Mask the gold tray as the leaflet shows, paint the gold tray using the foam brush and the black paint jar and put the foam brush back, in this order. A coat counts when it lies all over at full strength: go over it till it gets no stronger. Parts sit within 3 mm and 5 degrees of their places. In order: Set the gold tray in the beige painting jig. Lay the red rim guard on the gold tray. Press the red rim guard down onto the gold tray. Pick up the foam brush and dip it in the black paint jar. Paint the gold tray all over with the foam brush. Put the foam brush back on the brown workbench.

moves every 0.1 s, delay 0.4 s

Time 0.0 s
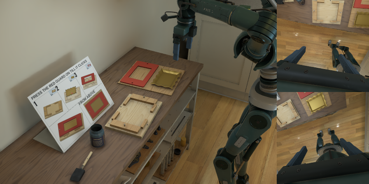C535 R600627602500600500554500584110e643586663 L546640521499600500554500584110e600591469

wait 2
L499502498
L498506495
L496510492500499500500e496510493
L494514490e493515491
L493519489500499499500e492519490
L492524488e490522490
L492528487499500499500e489526488
L492532488498501499500e487529489
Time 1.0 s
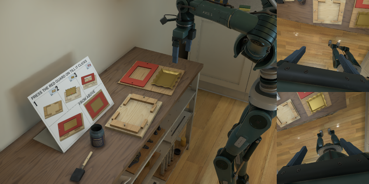C535 R600627602500600500554500584110e643586663 L545643519499600500553500585110e600593467

L491537491498501499500e484533490
L491541495498502499500e482537492
L491544500498504499500e481539494
L491547506498506499500e478543498
L491548513499507499500e475545503
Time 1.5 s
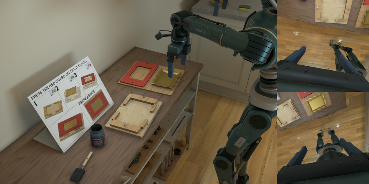C535 R600627602500600500554500584110e643586663 L540658512501600499553500585110e594605462

L491548521500508499500e473546508
L491548529501509500500
L492548537501511500500
L494546544501512500500e471543524
L496543550501513501500e471539531
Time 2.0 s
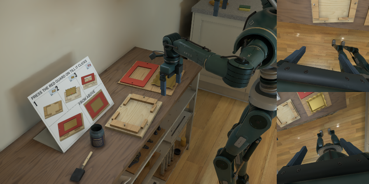C535 R600627602500600500554500584110e643586663 L535682515503600496561501580110e583627460

L498539555501515503500e472535536
L503538559501517503500e474534540
L505532562500518505500e476529543
L508527564500519507500e478525548
L511523565500520508500e481521550
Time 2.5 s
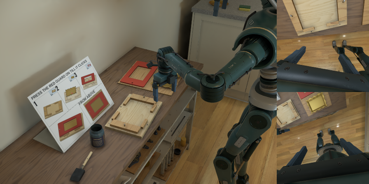C535 R600627602500600500554500584110e643586663 L532706537502600497576500565110e568650471

L513518564500520509500e483515552
L514513563500520510500e486512552
L516508561500520511500e490509552
L518505558500520512500e493505551
L519502555501519513500e496502548
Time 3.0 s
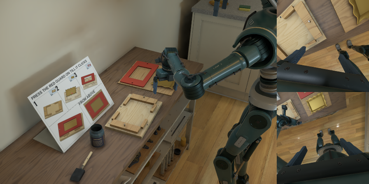C535 R600627602500600500554500584110e643586663 L535722570491600497593510535110e555665495

L519499551501518513500e498499545
L519497547501517512500e500497542
L518495542501516512500e502495539
L518495537501515511500e503495534
L517494533502513510500e504495530
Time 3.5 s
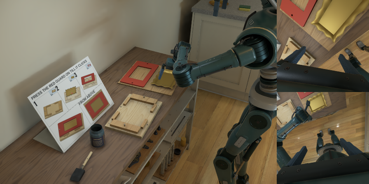C535 R600627602500600500554500584110e643586662 L544725601469595504595531501110e550669523

L515495528502511509500e504495526
L512495523501509508500e504495521
L510495518501508507500e504496517
L508496513501506505500e503497512
L506498508501504503500e502498507
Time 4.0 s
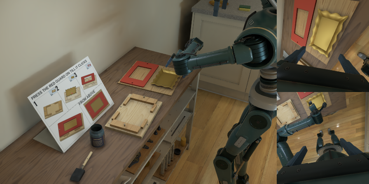C535 R600627602500600500554500584110e643586663 L553722622453587516584549477110e551667543

hold
hold
hold
hold
L499501500500500500460
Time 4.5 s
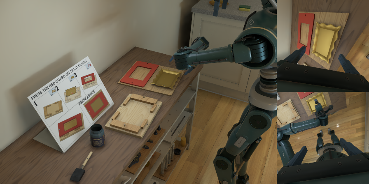C535 R600627602500600500554500584110e643586663 L557721629447582522575558469110e553665551

L496506502500500500460
L493512503500500500460
L491516504500500500460
L490517504500499500460
L490518504500499500460
L490518504500500500460
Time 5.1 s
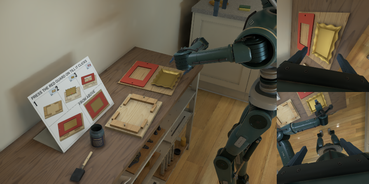C535 R600627602500600500554500584110e643586663 L556722630447582522575558469093e553665551

L490517504500500500460
L490516504500500500467
L491515504
L492513504
L496508502
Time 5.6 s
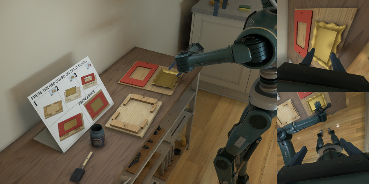C535 R600627602500600500554500584110e643586663 L551732632447582522576558469048e555669552

hold
hold
L502508499
L504516498
L511513496
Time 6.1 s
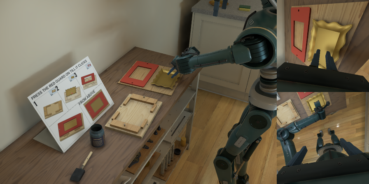C535 R600627602500600500554500584110e643586663 L547738634447582522576557469020e557672553

L516505494e501503500
L520501492e500501499
L520501491
L518501492
L514499494
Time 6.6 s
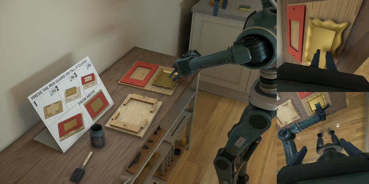C535 R600627602500600500554500584110e643586663 L550742632447582522576558469019e558674553

L508493497501500504500
L504486499504500508500
L510488496505500512500
L518494492506499515500
L522498492506500514500
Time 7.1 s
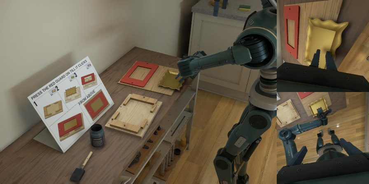C535 R600627602500600500554500584110e643586663 L559742629446581522575558469020e558676552

L518499493505500511500
L510500496503500507500
hold
L500500500
hold
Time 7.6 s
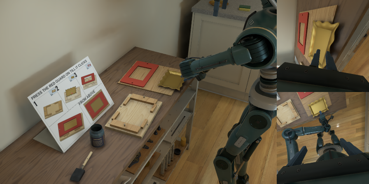C535 R600627602500600500554500584110e643586663 L567738626430565529560576476020e561679554

L500501500
L502507499502500505500e505504505
L504513498504500509500e510509507
L500514499503500509500
L493510503502500506500
L488506505502500504500
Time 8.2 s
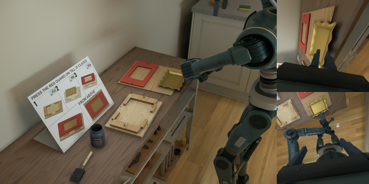C535 R600627602500600500554500584110e643586663 L568738625426561530556579477020e563681555

L489503505501501501500
L493501503
hold
hold
L500500500500500500480
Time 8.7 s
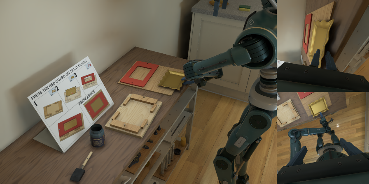C535 R600627602500600500554500584110e643586663 L566744626419550533546587482020e566684557

hold
hold
hold
hold
hold
hold
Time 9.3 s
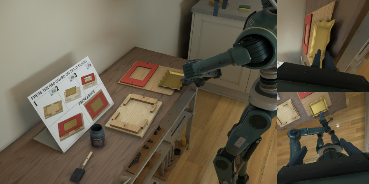C535 R600627602500600500554500584110e643586663 L565744627420550533546587481010e566683557

L500502500499500499500
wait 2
L500490499
L499478498
L495469493e483482493
L488464485e479478487
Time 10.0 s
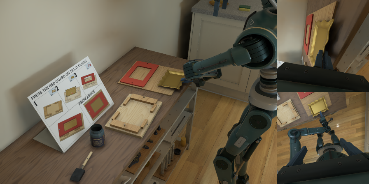C535 R600627602500600500554500584110e643586663 L564743627419548533545587482006e566683557

L480470473e476478474
L473480463e476480462
L469489458500500500500e478481455
L468492457e482481452
L469495456e487481451
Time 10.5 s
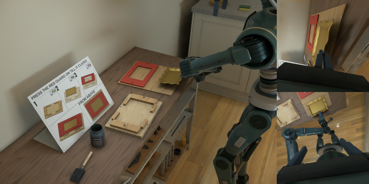C535 R600627602500600500554500584110e643586663 L562732623420551533547586481005e560677554

L469498455e491481450
L469499455e495481450
L469500456e499481449
L468500456e504481449
L469500456e510485446
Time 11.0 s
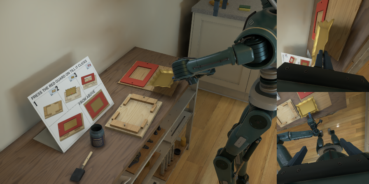C535 R600627602500600500554500584110e643586663 L547725602421551533547586481005e549666530

L469500455e516488445
L469499456
L468499456499500501500
L469500456
L470500456500499500500
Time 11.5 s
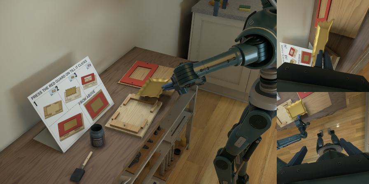C535 R600627602500600500554500584110e643586663 L531725578421551533547586481005e550656502

L471499458500499500500
L477499467
L484499477
L492500489
L497500496
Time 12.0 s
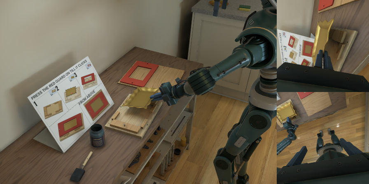C535 R600627602500600500554500584110e643586663 L515725555421551533547586480005e561649479

hold
hold
L502508500
L503516500501500501500
L503519500
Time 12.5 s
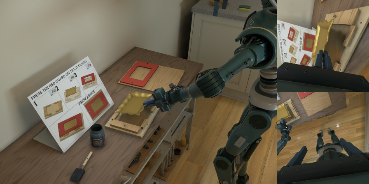C535 R600627602500600500554500584110e643586663 L507725544421551533547586480005e566647473

L502517500
L501515500
L501513500
L501512500
L500511500500500500510
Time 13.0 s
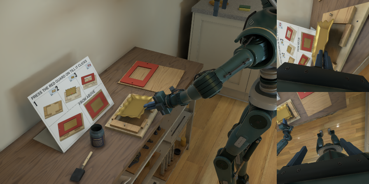C535 R600627602500600500554500584110e643586663 L508730544420550533546586481005e564649475

L500507500
hold
hold
L499500500
L497503501
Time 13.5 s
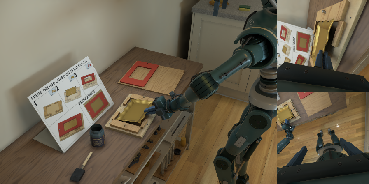C535 R600627602500600500554500584110e643586663 L508737544420550533546586481007e562653478

L495505502
L496504502
hold
hold
hold
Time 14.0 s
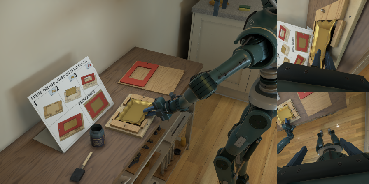C535 R600627602500600500554500584110e643586663 L507739545420550533546586481015e561654479

L506500497
L513500494
L518499492
L519497492
L516491493
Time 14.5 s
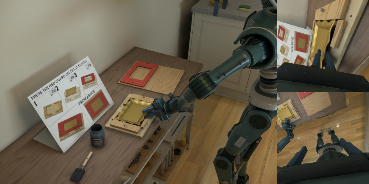C535 R600627602500600500554500584110e643586663 L507740545420550533546586481015e561654480

L511483496500500500540
L505476499500499498500
L501474503498499495500
L500475515496498490500
L501480529494498486500
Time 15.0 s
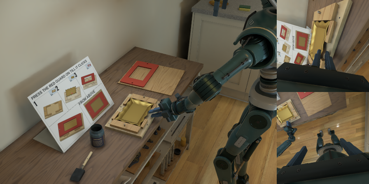C535 R600627602500600500554500584110e643586663 L515737541420550533546586480015e564653476

L502489541494498483500
L503499547493498482500e467497540
L504504548493498482500
L503504548493498483500
L504503549494497482500
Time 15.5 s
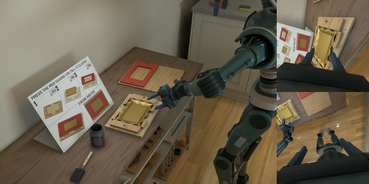C535 R600627602500600500554500584110e643586663 L517725549429565527560576477055e566647472

L504503549494497482500
L504503549494497482500
L505504548494497482500e488498557
L505505549495497482500e492501560
L505507549495497483500
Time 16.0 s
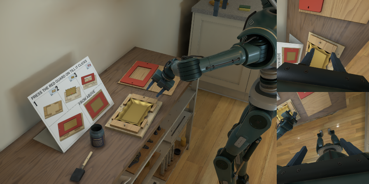C535 R600627602500600500554500584110e643586663 L518726575453587516582550473055e550646497

L505509548495498483500
L505508547495498483500
L504509537496498487500
L502506525498498491500
L500503512
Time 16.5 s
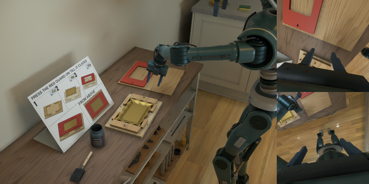C535 R600627602500600500554500584110e643587662 L520729601482598505595518473055e544646528

hold
hold
L499500499500500500500
hold
hold
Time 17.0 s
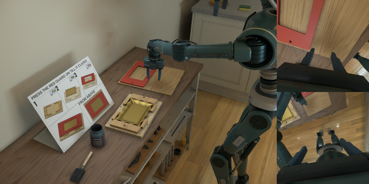C535 R600627602500600500554500584110e643587662 L522732616500600500597500475055e549654550

B501500499
B509500489
B522498472
B534497457
B538497452
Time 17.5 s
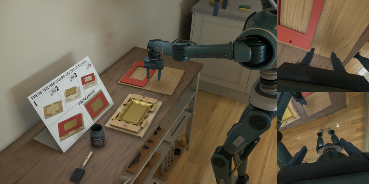C535 R600627602500600500554500584110e643587662 L522732616500600500597500475055e549654550

B532498460
B518498477
hold
hold
hold
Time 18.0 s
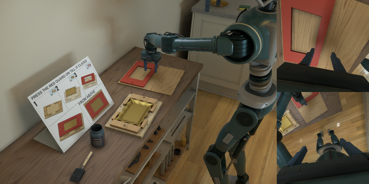C535 R593627619500600500564500577110e644587671 L517732641501600500593499463055e538654569

hold
hold
hold
hold
hold
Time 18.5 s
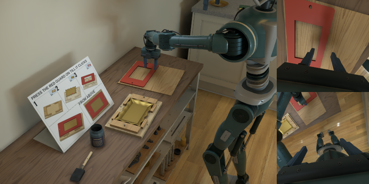C535 R593627621500600500565500576110e644587675 L517732646500600500592500461055e535654577

L500510501
L500519501500499500500
L501523501
L500519501
L500512500
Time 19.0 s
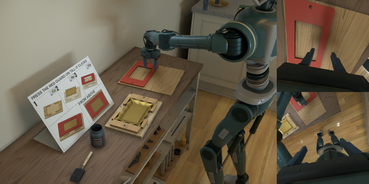C535 R593627621500600500565500576110e644587675 L517732646500600500592500461055e535654577

L500504500500499501500
hold
L500499500500500500500
hold
hold
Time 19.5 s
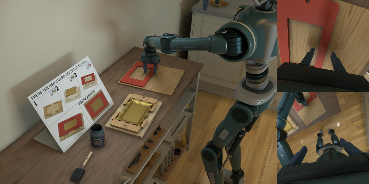C535 R593627622500600500565500576110e644587675 L517741646500600500593500462055e538659580

L500501500
L500502500
L500503500
L499504500
L499505500
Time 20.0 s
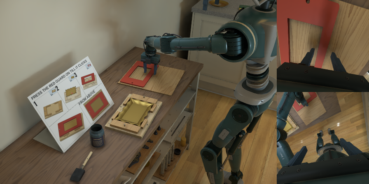C535 R593627622500600500565500576110e644587675 L517741646500600500593500463055e538659580

L500506500
L501506500
L500505500
L500505500
L500506500
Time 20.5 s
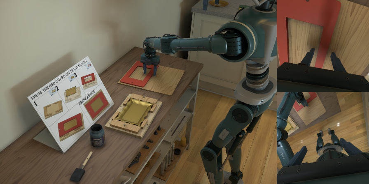C535 R593627622500600500565500576110e644587675 L517743646500600500593500463055e538660580

L500506500
L500500500
hold
hold
hold
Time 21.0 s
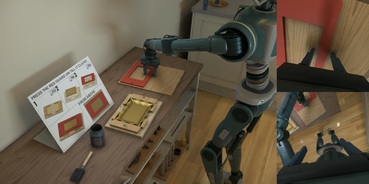C535 R593627621500600500565500576110e644587675 L517746646500600500593500463054e539662581

hold
hold
L500500500500500500460
L500500499500500500460
L500500499500500500460
L500500500500500500460
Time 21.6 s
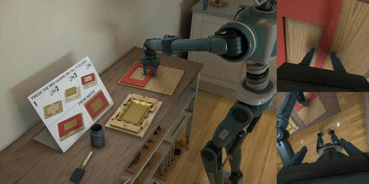C535 R593627622500600500565500576110e644587675 L517746646500600500593500463055e539662581

hold
hold
hold
hold
L501487500500501500500
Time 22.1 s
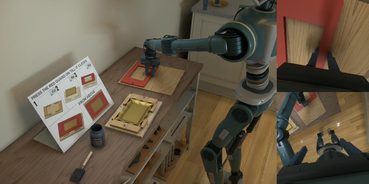C535 R593627622500600500565500576110e644587675 L517746646500600500593500463030e539662581

L503474500500502500500
L511464501500503500500
L525463501500505500500
L539468501500507500500e491478491
L548475501500508500500e494480494
L553480501500509500500
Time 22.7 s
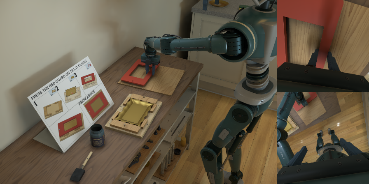C535 R593627622500600500565500576110e644587675 L518741646500600500592500461030e537659579

L551482501500509500500
L541485501500507500500
L528489501500505500500
L514494501
hold
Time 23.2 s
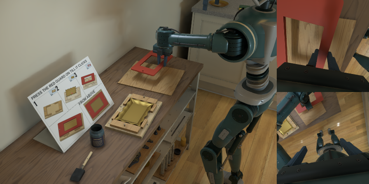C535 R593627622500600500565500576110e644587675 L538726647500600500587500450030e533650575

hold
L500500500
hold
B500503501
B499508503
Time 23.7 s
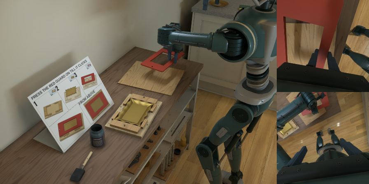C535 R593627622500600500565500576110e644587675 L551721647500600499583500444030e534647577

B497515505
B496521507
B496526509
B495529510
B495533511
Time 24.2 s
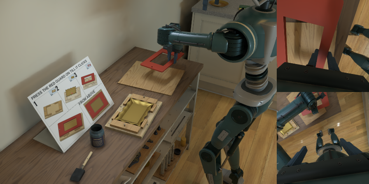C535 R592627621500600500565500576110e643587674 L550721646500600499583499444030e533647576

B494535512
B494537513
B494537513
B494536512
B494533511
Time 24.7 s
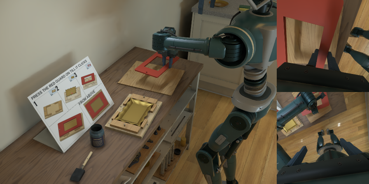C535 R583627607500600500563500578110e633587661 L541721631500600499585499447030e526647560

B495530510
B496526509
B496522508
B497517506
B498511504
